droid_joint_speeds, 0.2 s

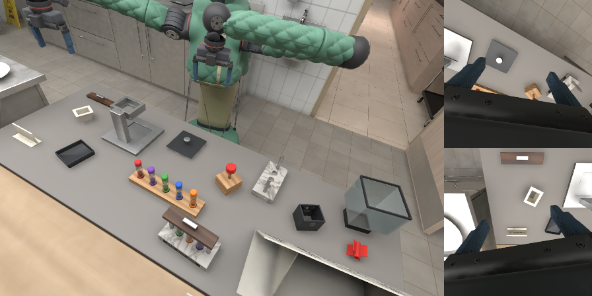R joints 141 69 -124 107 -70 99 -145, 662 -493 290, 0 0 -100, 2 100 0, 110. L joints 111 41 -89 116 -69 96 -104, 632 98 269, 0 0 -100, 0 100 0, 110. Torso joints 487. Base. Camera 1385 248 687, -71 -7 -70, -21 97 12

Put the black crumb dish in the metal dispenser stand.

[-0.15, -0.21, -0.05, -0.07, -0.06, -0.12, 0.61, 0.00, 0.00, 0.00, 0.00, -0.01, 0.00, 0.00, -0.01, 0.00, 0.000, 0.000, 0.000, 0.00]
